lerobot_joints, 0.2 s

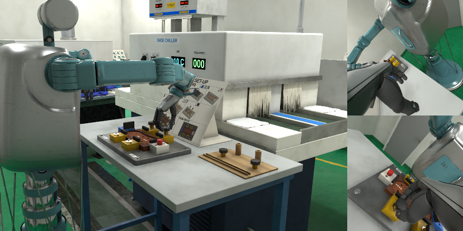R joints 100 18 -105 62 123 -105 -136, 481 -157 83, 0 0 -100, -100 1 0, 27, tips 15 26 124, 23 69 125, 7 67 125. L joints 88 90 -76 122 127 -80 -71, 315 321 153, 0 0 -100, 18 98 0, 64, tips 15 -7 124, 21 -87 126, 4 -86 125. Torso joints 292. Base. Camera -230 -1279 442, 54 81 -23, 83 -55 1
{"right_j1.pos": 99.5, "right_j2.pos": 18.2, "right_j3.pos": -104.7, "right_j4.pos": 62.0, "right_j5.pos": 123.4, "right_j6.pos": -105.1, "right_j7.pos": -135.8, "right_grip.pos": 28, "right_thumb_x.pos": 14.5, "right_thumb_y.pos": 26.3, "right_thumb_z.pos": 124.1, "right_index_x.pos": 23.5, "right_index_y.pos": 69.3, "right_index_z.pos": 125.2, "right_middle_x.pos": 6.6, "right_middle_y.pos": 67.3, "right_middle_z.pos": 125.2, "left_j1.pos": 87.8, "left_j2.pos": 90.2, "left_j3.pos": -76.4, "left_j4.pos": 121.7, "left_j5.pos": 126.7, "left_j6.pos": -79.8, "left_j7.pos": -70.9, "left_grip.pos": 67, "left_thumb_x.pos": 15.0, "left_thumb_y.pos": -6.9, "left_thumb_z.pos": 124.4, "left_index_x.pos": 21.1, "left_index_y.pos": -86.6, "left_index_z.pos": 125.7, "left_middle_x.pos": 3.9, "left_middle_y.pos": -86.1, "left_middle_z.pos": 125.2, "t1.pos": 292.1, "forward.pos": 0.0, "left.pos": 0.0, "turn_left.pos": 0.0}

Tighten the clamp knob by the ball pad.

{"right_j1.pos": 98.4, "right_j2.pos": 27.3, "right_j3.pos": -101.9, "right_j4.pos": 67.8, "right_j5.pos": 129.4, "right_j6.pos": -92.3, "right_j7.pos": -111.4, "right_grip.pos": 10, "right_thumb_x.pos": 16.5, "right_thumb_y.pos": 41.3, "right_thumb_z.pos": 120.1, "right_index_x.pos": 22.5, "right_index_y.pos": 61.3, "right_index_z.pos": 123.2, "right_middle_x.pos": 5.6, "right_middle_y.pos": 58.3, "right_middle_z.pos": 122.2, "left_j1.pos": 87.7, "left_j2.pos": 90.2, "left_j3.pos": -76.5, "left_j4.pos": 121.7, "left_j5.pos": 126.6, "left_j6.pos": -79.7, "left_j7.pos": -70.9, "left_grip.pos": 67, "left_thumb_x.pos": 15.0, "left_thumb_y.pos": -6.9, "left_thumb_z.pos": 124.4, "left_index_x.pos": 21.2, "left_index_y.pos": -87.0, "left_index_z.pos": 125.8, "left_middle_x.pos": 3.9, "left_middle_y.pos": -85.7, "left_middle_z.pos": 125.3, "t1.pos": 292.6, "forward.pos": 0.1, "left.pos": 0.0, "turn_left.pos": 0.0}
